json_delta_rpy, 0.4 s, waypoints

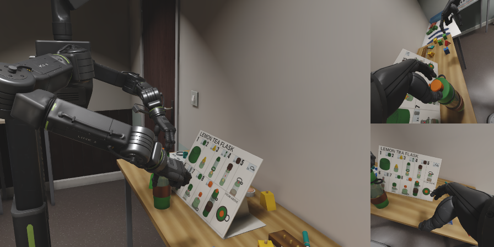R 273 -474 228, 7 49 -87, 99 -14 0, 67, tips 12 -1 104, 20 79 105, 5 79 105, -8 34 56, -18 33 50. L 351 -202 236, -15 -10 -98, -42 91 -3, 37, tips 13 -14 104, 21 -64 105, 6 -64 105, -8 -36 48, -18 -34 44. Base. Camera -9 -1190 586, 40 88 -24, 91 -41 2

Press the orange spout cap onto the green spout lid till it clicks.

{"right": {"position": {"x": -0.1, "y": 0.1, "z": 0.0}, "thumb": {"thumb_x": -0.3, "thumb_y": -0.8, "thumb_z": 0.0}, "index": {"index_x": 0.1, "index_y": 0.0, "index_z": 0.0}, "middle": {"middle_x": 0.0, "middle_y": 0.1, "middle_z": 0.0}, "ring": {"ring_x": 0.0, "ring_y": 0.2, "ring_z": 0.0}, "little": {"little_x": 0.2, "little_y": 0.0, "little_z": 0.1}}, "left": {"position": {"x": -24.5, "y": 14.2, "z": 55.3}, "rotation": {"roll": -4.8, "pitch": 9.6, "yaw": -0.6}, "grip": 0.53, "thumb": {"thumb_x": -0.5, "thumb_y": 2.2, "thumb_z": 0.0}, "index": {"index_x": -0.8, "index_y": -3.0, "index_z": -0.1}, "middle": {"middle_x": 0.0, "middle_y": -3.4, "middle_z": 0.0}, "ring": {"ring_x": 0.0, "ring_y": 1.1, "ring_z": 4.8}, "little": {"little_x": 1.0, "little_y": 0.5, "little_z": 3.0}}}
